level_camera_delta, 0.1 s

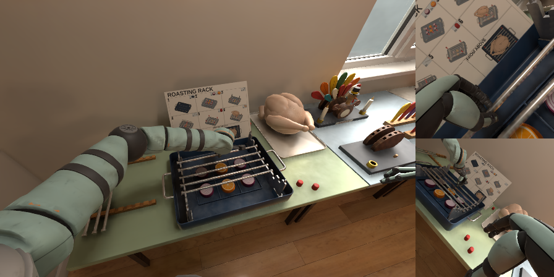R 458 377 188, -20 98 1, -41 -9 91, 80, tips 12 -7 104, 17 85 105, 3 85 106. L 32 560 496, 2 100 1, 20 0 -98, 5, tips 13 -30 105, 18 -47 103, 4 -47 102. Base. Head 16 37. Camera 629, -2 68 73, 100 3 0

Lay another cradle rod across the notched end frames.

R500500500500500500501t500500500m500500500 L500501500500500500495t500492497i500504498m500503498 B500500500
